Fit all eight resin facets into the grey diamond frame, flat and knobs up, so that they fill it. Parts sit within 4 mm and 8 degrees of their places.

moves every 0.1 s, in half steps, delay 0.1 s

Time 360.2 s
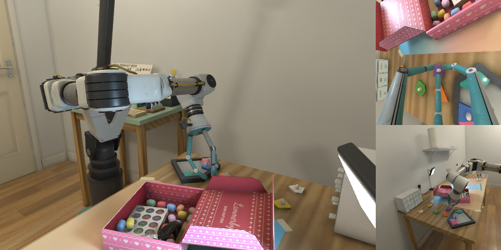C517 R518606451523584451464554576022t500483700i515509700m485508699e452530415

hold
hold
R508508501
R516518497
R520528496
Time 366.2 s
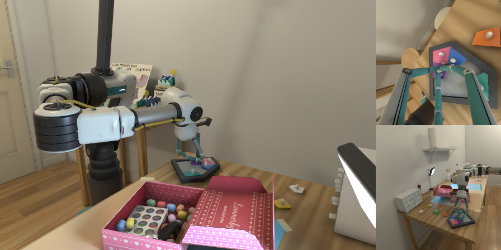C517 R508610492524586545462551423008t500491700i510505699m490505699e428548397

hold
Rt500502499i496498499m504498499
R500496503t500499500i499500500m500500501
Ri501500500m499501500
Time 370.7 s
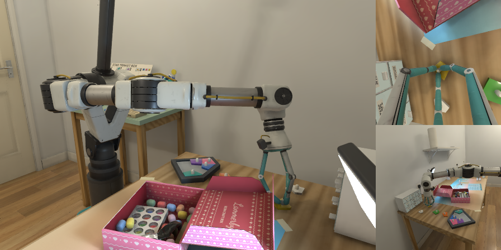C517 R569613424510593466474536590011t500489700i511505699m490506699e473537441

Rt500502499i499500500m501500500
Rt500506498i493497498m505497498
Rt500507497i492497497m506497497
Rm506497498
hold
R500498503
R500478503
R498456504500498500500
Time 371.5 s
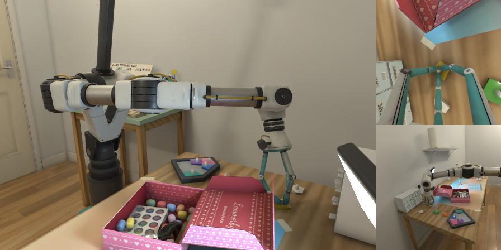C517 R569613424510593466474536590008t500490699i510505699m491505699e473537441

R494436505500494500500
R488430510500486500500
R479448515500470500500t500505499i494495498m507496497
R467470523500452500500
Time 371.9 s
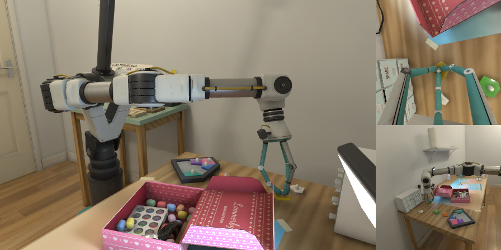C517 R569604425512593466470536588008t500490699i509506699m490505699e472533440

R456486532500432500500
R444492539500412500500
R430496548501392502500e408494389
R421496555501374502500
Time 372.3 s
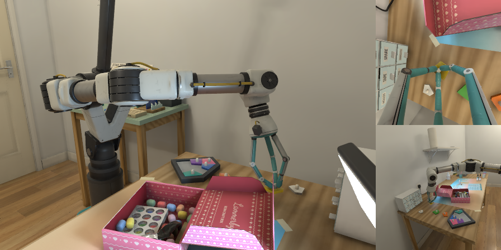C517 R563602430523593473439536571008t500490699i510505699m491505699e462529426

R415496560501362502500
R413498562501356502500
R416498562501352502500
R419498562501352502500
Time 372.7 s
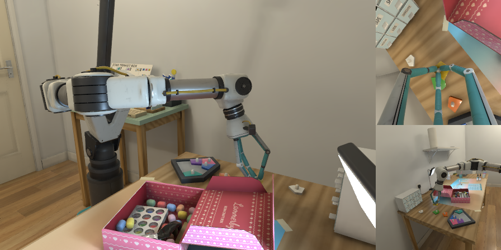C517 R551602440535594495407535511008t500490699i510505699m491505699e446530409

R422496563500350500500
R423498564500350500500m507497498
R423498564500350500500
R426498564501350502500e514538507
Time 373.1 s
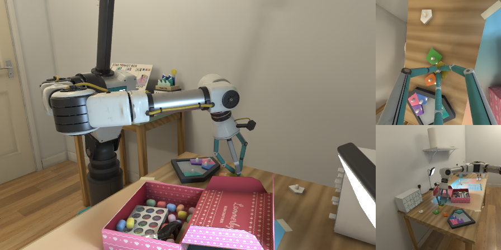C517 R538602452527594521427534440008t500490699i510505699m491505699e437539402

R427498566501350502500e532526520
R428498570501350502500
R431498570500354500500
R434498568500362500500
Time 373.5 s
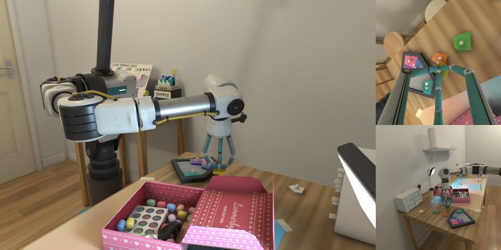C517 R525602463502594534493534406008t500490699i510505699m491506699e440543404

R442498561501378502500
R448498554501394502500
R458498543501416502500
R469498534500434500500
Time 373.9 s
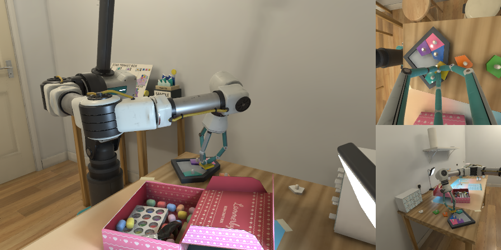C517 R514602472481594528552534422008t500490699i510505699m491506699e449544410

R478506524500456500500
R486516514498474501500
R494526508
R495528504
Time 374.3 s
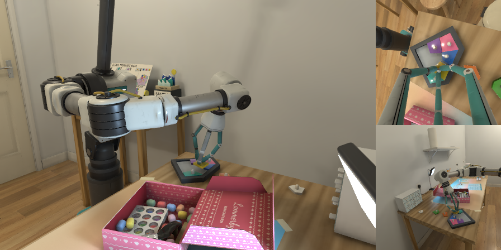C517 R511604475475594523569534437008t500490699i510505699m491506699e452545413

R498520504
hold
hold
hold
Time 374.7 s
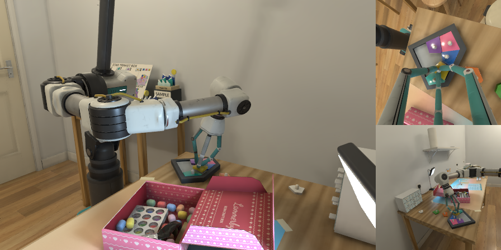C517 R510607475474594522570534437008t500490699i510505699m491506699e453547414

hold
hold
Rt500504499i492495497m507496497
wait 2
R500498500502502499500
